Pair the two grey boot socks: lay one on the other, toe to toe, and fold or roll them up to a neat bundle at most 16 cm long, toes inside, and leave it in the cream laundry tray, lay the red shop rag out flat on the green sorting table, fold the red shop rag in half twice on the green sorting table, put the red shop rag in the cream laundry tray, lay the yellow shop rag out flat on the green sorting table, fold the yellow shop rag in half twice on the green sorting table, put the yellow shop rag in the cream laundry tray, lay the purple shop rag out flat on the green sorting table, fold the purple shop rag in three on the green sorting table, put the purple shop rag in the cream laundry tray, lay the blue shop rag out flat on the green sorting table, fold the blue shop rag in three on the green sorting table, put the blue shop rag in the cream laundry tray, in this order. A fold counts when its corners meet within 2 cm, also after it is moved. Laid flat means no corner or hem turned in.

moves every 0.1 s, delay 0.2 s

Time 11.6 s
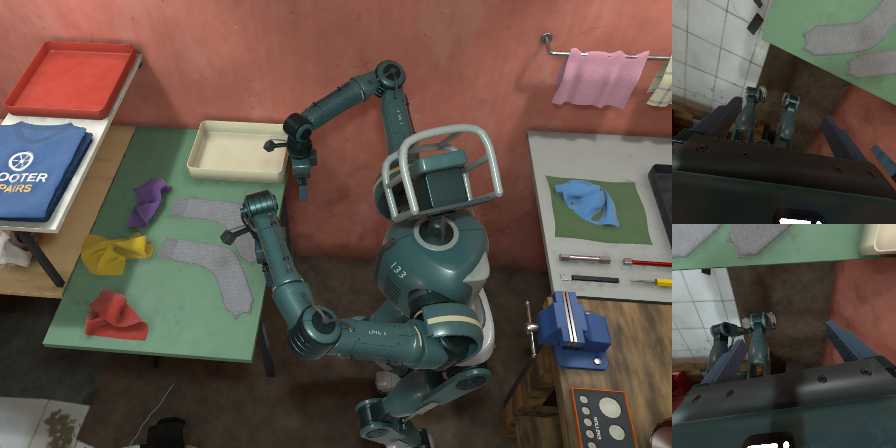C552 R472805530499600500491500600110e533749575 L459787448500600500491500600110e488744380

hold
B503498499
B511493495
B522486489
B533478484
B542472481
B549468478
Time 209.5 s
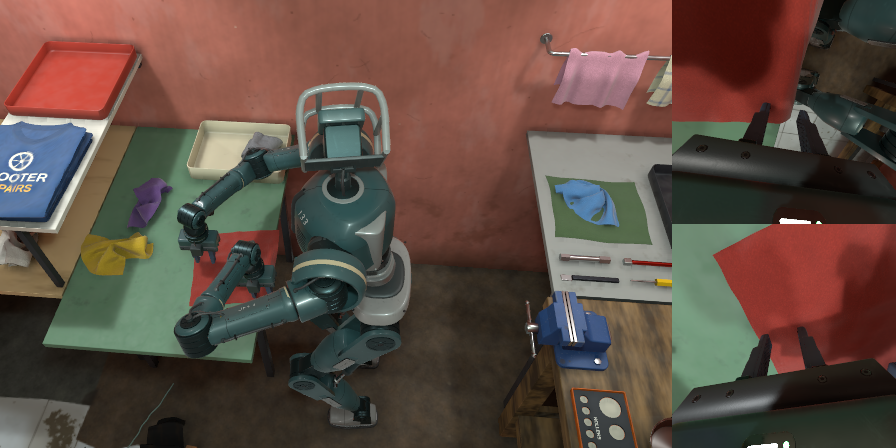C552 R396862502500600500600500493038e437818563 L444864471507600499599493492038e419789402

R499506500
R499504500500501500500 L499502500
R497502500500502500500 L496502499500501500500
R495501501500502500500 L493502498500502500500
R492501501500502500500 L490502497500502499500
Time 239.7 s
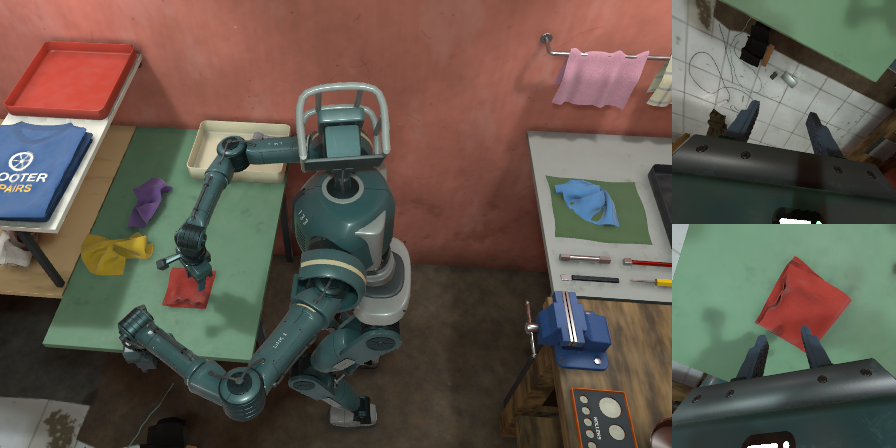C552 R395847473485599500433490574046e424789545 L388833402500600500600500509066e452773361

R504506506503483499500
R504507505502483499500
R503507504502483499500
R503507504503483499500
R502507503503483499500
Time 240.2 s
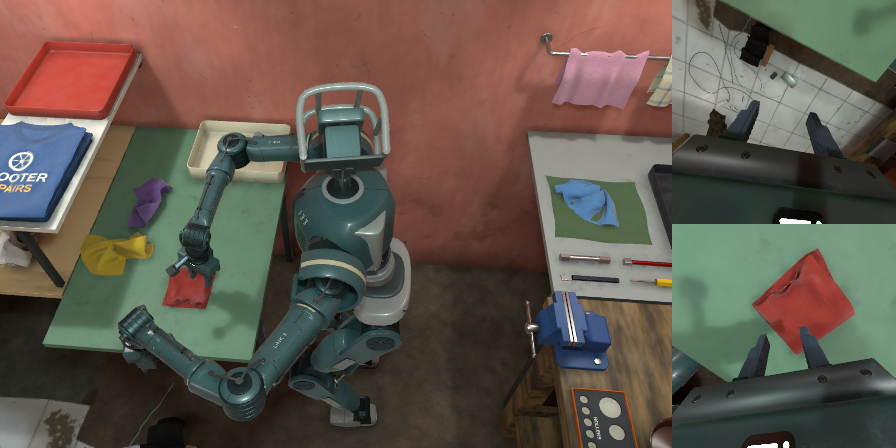C552 R398850476486599500413488548043e424789548 L388833402500600500600500509066e452773361

R502508502503483499500
R501508502502483499500
R501509501502485499500
R500512500501491500500
R500515499
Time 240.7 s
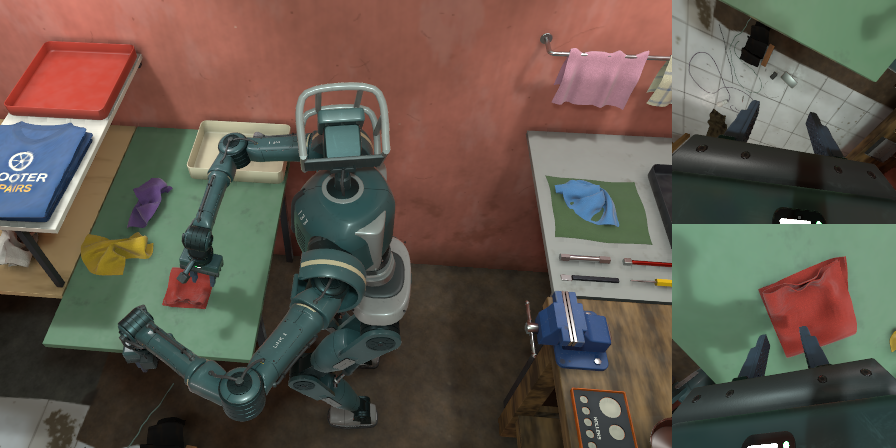C552 R399854478487599501402487518043e424790549 L388833402500600500600500509066e452773361

R500517500
R500518500500500500500
R500516500e501506498
R499511500500500500494e500502498
R498505500500500501500
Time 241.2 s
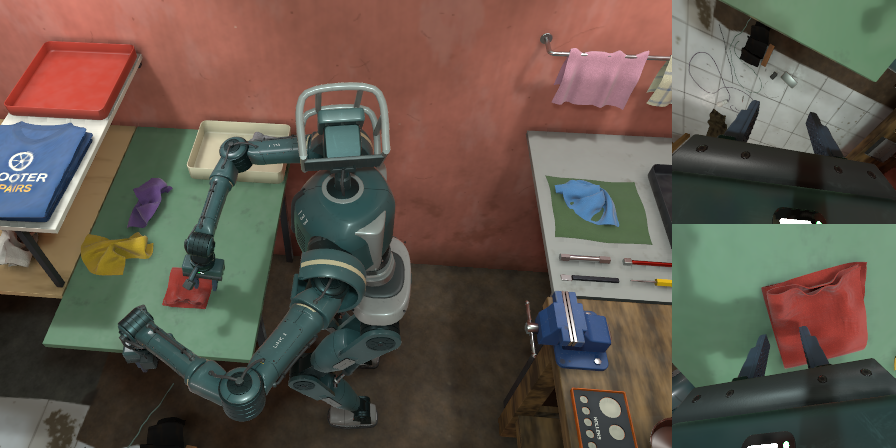C552 R399862478487599501401487509043e425794548 L388833402500600500600500509066e452773361

R495503501500501502494
R494504501501501503500
R493503501501501504494
R492503501500501504500
R492503501500501504494
